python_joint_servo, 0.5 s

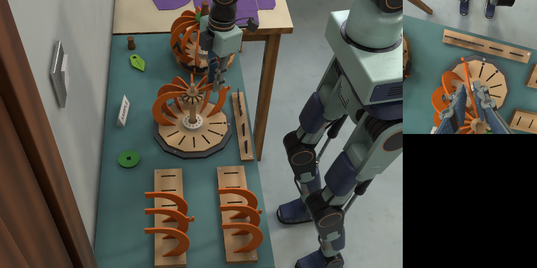R joints -6 26 -12 128 15 23 -40, 419 -28 947, 7 1 -100, -37 93 -2, 16. Torso joints 440. Base. Camera 641 892 1848, -13 -63 -76, -98 19 1
arm.servo_j([-0.102, 0.453, -0.207, 2.237, 0.268, 0.407, -0.706])
arm.gripper.move(0.016)
torso.move(0.440)
base.move(0.000, 0.000, 0.000)

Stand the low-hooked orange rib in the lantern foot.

arm.servo_j([-0.419, 0.362, -0.311, 2.205, 0.193, 0.536, -0.291])
arm.gripper.move(0.020)
